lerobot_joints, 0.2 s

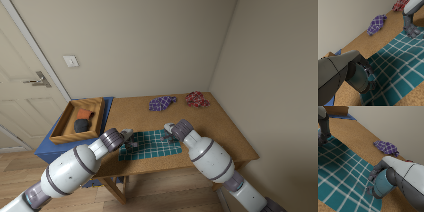R joints 30 28 -31 116 13 -81 32, 608 -120 821, -3 -1 -100, 99 13 -3, 19, tips 21 39 153, 30 79 154, 5 78 154. L joints 39 41 -47 119 18 -76 49, 589 133 821, -3 0 -100, -99 11 3, 25, tips 21 -36 153, 30 -81 154, 6 -81 154. Torso joints 525. Base. Head -6 41. Camera 165 -9 1507, 75 -8 -66, -10 -99 0
{"right_j1.pos": 29.7, "right_j2.pos": 27.5, "right_j3.pos": -31.0, "right_j4.pos": 115.8, "right_j5.pos": 13.5, "right_j6.pos": -80.5, "right_j7.pos": 31.5, "right_grip.pos": 16, "right_thumb_x.pos": 21.5, "right_thumb_y.pos": 38.7, "right_thumb_z.pos": 153.0, "right_index_x.pos": 29.9, "right_index_y.pos": 78.6, "right_index_z.pos": 154.0, "right_middle_x.pos": 5.5, "right_middle_y.pos": 78.2, "right_middle_z.pos": 154.2, "left_j1.pos": 38.7, "left_j2.pos": 41.4, "left_j3.pos": -47.2, "left_j4.pos": 118.7, "left_j5.pos": 18.4, "left_j6.pos": -75.6, "left_j7.pos": 48.9, "left_grip.pos": 21, "left_thumb_x.pos": 21.2, "left_thumb_y.pos": -35.9, "left_thumb_z.pos": 153.0, "left_index_x.pos": 29.8, "left_index_y.pos": -81.3, "left_index_z.pos": 154.1, "left_middle_x.pos": 5.6, "left_middle_y.pos": -80.9, "left_middle_z.pos": 154.4, "t1.pos": 524.6, "forward.pos": 0.0, "left.pos": 0.0, "turn_left.pos": 0.0, "pan.pos": -5.8, "tilt.pos": 41.3}

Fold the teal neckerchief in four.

{"right_j1.pos": 29.4, "right_j2.pos": 27.7, "right_j3.pos": -31.0, "right_j4.pos": 116.1, "right_j5.pos": 13.4, "right_j6.pos": -80.5, "right_j7.pos": 31.6, "right_grip.pos": 22, "right_thumb_x.pos": 21.4, "right_thumb_y.pos": 34.0, "right_thumb_z.pos": 153.0, "right_index_x.pos": 29.9, "right_index_y.pos": 80.8, "right_index_z.pos": 154.1, "right_middle_x.pos": 5.5, "right_middle_y.pos": 81.4, "right_middle_z.pos": 154.2, "left_j1.pos": 38.4, "left_j2.pos": 41.5, "left_j3.pos": -47.2, "left_j4.pos": 119.0, "left_j5.pos": 18.3, "left_j6.pos": -75.6, "left_j7.pos": 49.0, "left_grip.pos": 29, "left_thumb_x.pos": 21.2, "left_thumb_y.pos": -31.0, "left_thumb_z.pos": 153.0, "left_index_x.pos": 29.8, "left_index_y.pos": -86.7, "left_index_z.pos": 154.1, "left_middle_x.pos": 5.6, "left_middle_y.pos": -84.3, "left_middle_z.pos": 154.4, "t1.pos": 524.5, "forward.pos": 0.0, "left.pos": -0.1, "turn_left.pos": 0.0, "pan.pos": -5.8, "tilt.pos": 41.3}
